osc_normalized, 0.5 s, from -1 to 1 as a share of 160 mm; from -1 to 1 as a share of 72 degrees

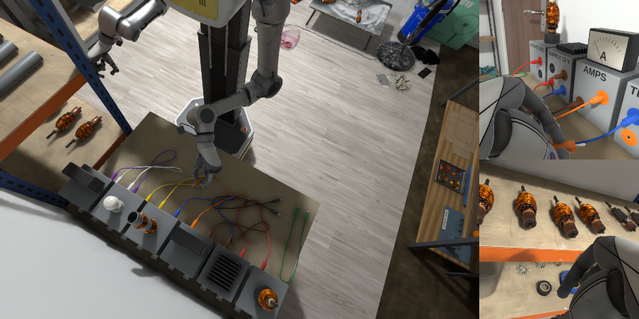R 327 -330 847, 12 17 -98, 82 -57 0, 13, tips 16 30 122, 18 72 124, 7 47 80, -11 44 71. L 547 285 887, 63 -8 -77, -29 -95 -14, 0, tips 18 -40 122, 20 -62 123, 7 -48 68, -11 -47 60. Base. Camera 739 484 1720, -38 -13 -92, -49 87 8

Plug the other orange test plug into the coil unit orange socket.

[0.002, 0.001, -0.001, 0.000, 0.000, 0.000, 0.74, 0.000, 0.000, 0.000, 0.000, 0.000, 0.000, 0.000, 0.000, 0.000, 0.000, 0.000, 0.000, 0.193, -0.017, -0.172, 0.044, -0.003, 0.248, 1.00, 0.007, 0.005, 0.000, 0.000, 0.000, 0.000, 0.000, 0.000, 0.000, 0.000, 0.000, 0.000, 0.000, 0.000, 0.000]
